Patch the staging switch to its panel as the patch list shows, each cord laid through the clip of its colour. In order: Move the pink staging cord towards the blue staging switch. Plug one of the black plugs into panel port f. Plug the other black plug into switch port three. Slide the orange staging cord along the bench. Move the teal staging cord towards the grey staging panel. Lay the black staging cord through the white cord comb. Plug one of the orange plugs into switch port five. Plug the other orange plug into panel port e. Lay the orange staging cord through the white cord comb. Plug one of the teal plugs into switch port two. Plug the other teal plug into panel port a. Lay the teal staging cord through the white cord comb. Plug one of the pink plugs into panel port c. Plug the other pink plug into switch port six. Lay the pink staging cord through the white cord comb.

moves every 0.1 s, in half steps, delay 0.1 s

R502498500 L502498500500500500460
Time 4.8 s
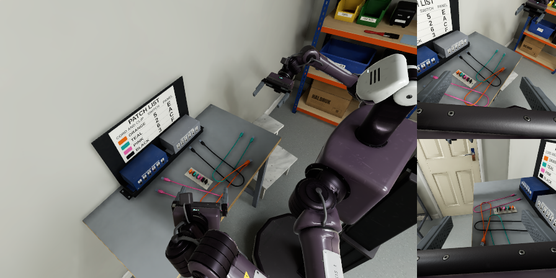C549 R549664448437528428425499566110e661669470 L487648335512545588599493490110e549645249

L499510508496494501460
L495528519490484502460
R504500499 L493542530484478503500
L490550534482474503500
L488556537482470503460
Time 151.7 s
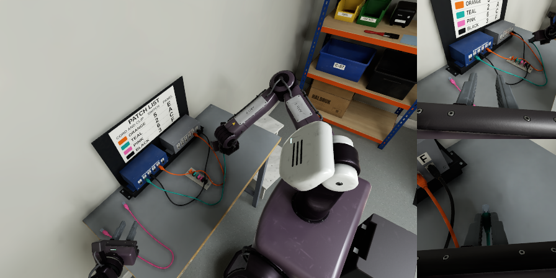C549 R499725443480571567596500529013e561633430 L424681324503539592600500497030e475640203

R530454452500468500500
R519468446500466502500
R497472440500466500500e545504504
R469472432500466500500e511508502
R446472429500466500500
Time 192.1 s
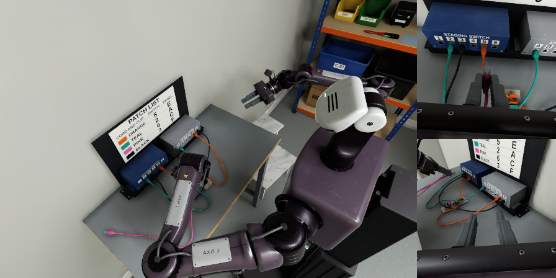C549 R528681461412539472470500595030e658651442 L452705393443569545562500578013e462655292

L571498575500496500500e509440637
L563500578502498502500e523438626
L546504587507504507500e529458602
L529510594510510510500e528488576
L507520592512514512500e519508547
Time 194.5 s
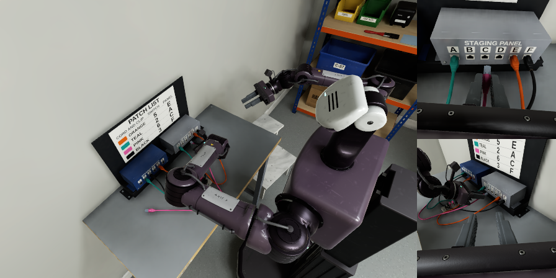C549 R528681462412539472470500595030e658651442 L466721437440554559570500571013e471646336

L478506512
L484502511500502500500
L489500508
L492498503
L496498501
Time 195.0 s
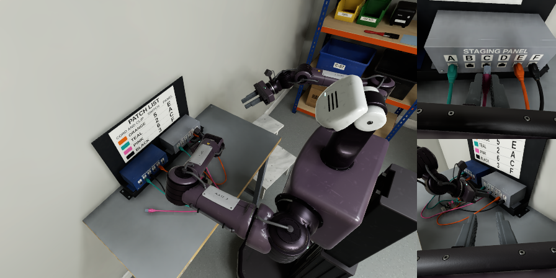C549 R528681462412539472470500595030e658651442 L461723441441555559571500571013e471645337

L498500500
L498502498
L495504497
L495504495
L495502495
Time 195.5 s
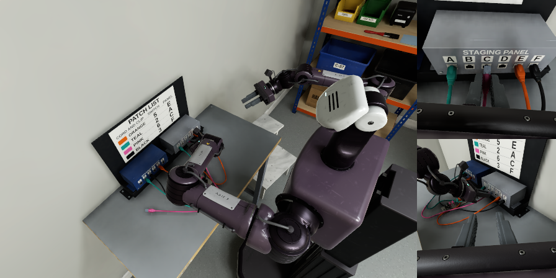C549 R528681462412539472470500595030e658651442 L461723441441555559571499571013e471646337

L495502493
L493502493498498498500
L495498497492492491500
L496494501485486484500
L496492503480482479500
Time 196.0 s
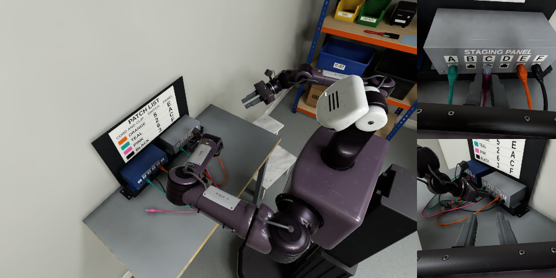C549 R528681462412539472470500595030e658651442 L460723441442558557570499572013e472646338

L496490503482480477500
L496490503489486484500
L494492503
L496494501500500500500
hold
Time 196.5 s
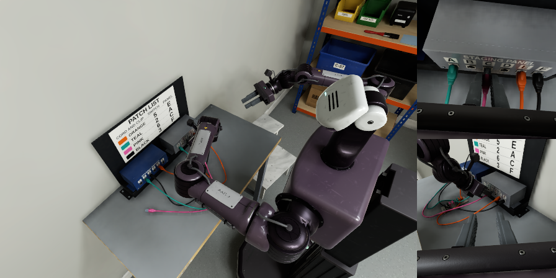C549 R528681462412539472470500595030e658651442 L460722442446574540560500580013e476649344

hold
L494494503
L491492506
L487492508
L482492511
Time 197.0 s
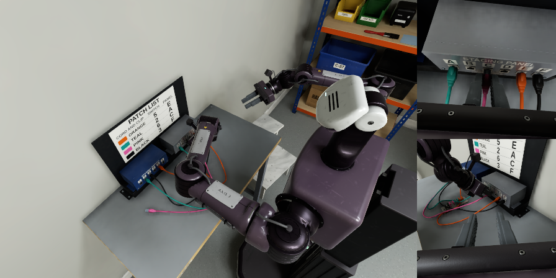C549 R528681461412539472470500595030e658651442 L459722442447575540560500580013e477649345

L478492512
L476492515
L476492515
L474490515505498503500
L474492515
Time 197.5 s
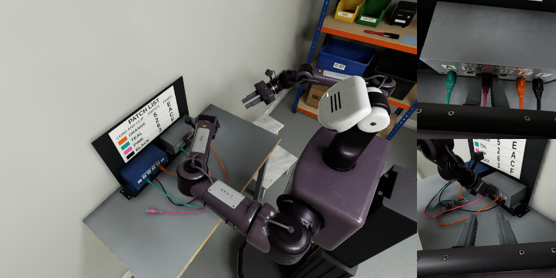C549 R529680461412539472470500595030e658651442 L458722444448575539561501579013e477649346

L478492512
L487494504
L498494498
L499496496
hold
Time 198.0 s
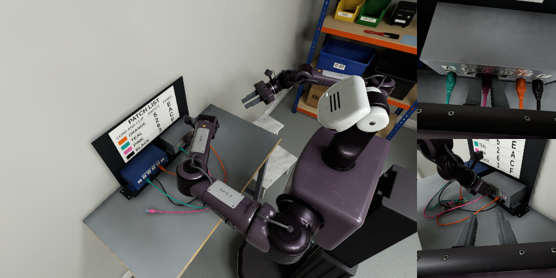C549 R528681462412539472470500595030e657651443 L458722444447575540560500580013e477649345

hold
hold
L498494498502498502510
L498494498502498502507
hold
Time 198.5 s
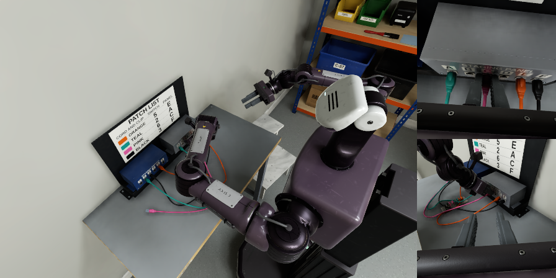C549 R528681462412539472470500595030e658651442 L458722444447574540560500580013e477649345

hold
L502496500
hold
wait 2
L504496497
L512478490e500484500
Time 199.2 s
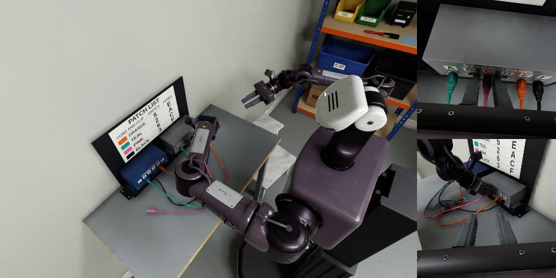C549 R528681462412539472470500595030e658651442 L458722444446574540559500580019e477649345

L520460476500500500510
L513452447500494500500
L497456417500488500500
L478466400500484502500
L466478392500482502500e471474440
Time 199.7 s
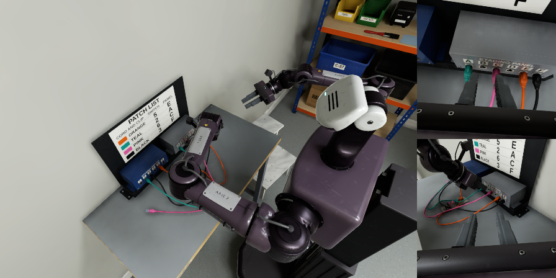C549 R528681462412539472470500595030e658651442 L459711431443573538555500583030e470643335

L462486391500480502500e479450443
L464490391500478500500e488436447
L463496389498478500500e492440447
L463502387498480502500e494452444
L463508387500480502500e491474439
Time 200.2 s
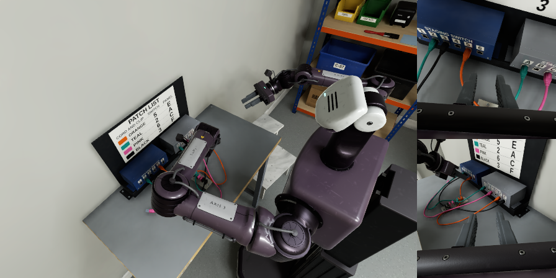C549 R528681462412539472470500595030e658651442 L450709405437572528540500592030e466630322

L463512387500478500500e493482440
L461518389500478500500e495486442
L464520393500480502500e494500436
L466522394500482502500e495510430
L469522398498482500500e497516429
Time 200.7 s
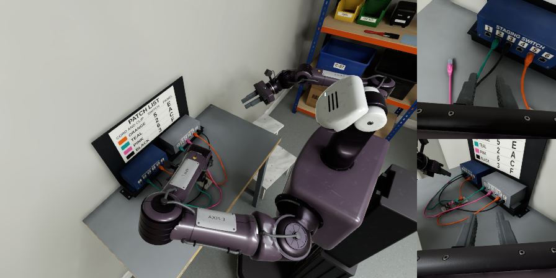C549 R528681462412539472470500595030e658651442 L439713375432571516522499598030e464626303

L474520415498484500500e497526442
L481516438500488502500
L490508467
hold
hold
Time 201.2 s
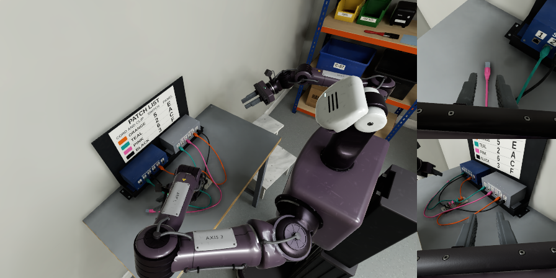C549 R528681461412539472470500595030e658651442 L433717355430571507510499599030e464630288

hold
hold
hold
L488518500500498500500
L476538502
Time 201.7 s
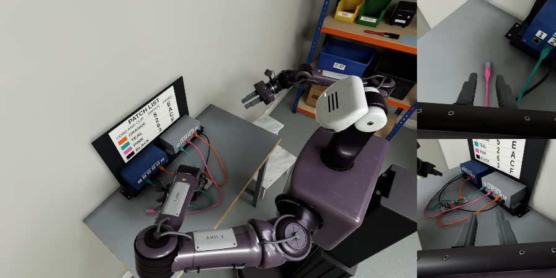C549 R528681461412539472470500595030e658651442 L432719356430571507509500600030e464631289

L467554506500496500500
L463560509500496500500e491544518
L470550505e494538509
L480536500500498500500e498524509
L488528500e499526504
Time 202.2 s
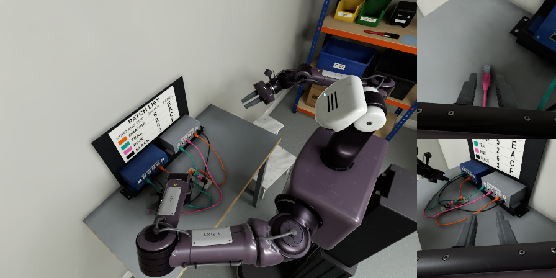C549 R528681462412539472470500595030e658651442 L423733358430571504506501600030e462639293

L492524499e501530496
L493512497e497520494
L498504498
hold
L500500498500500500471
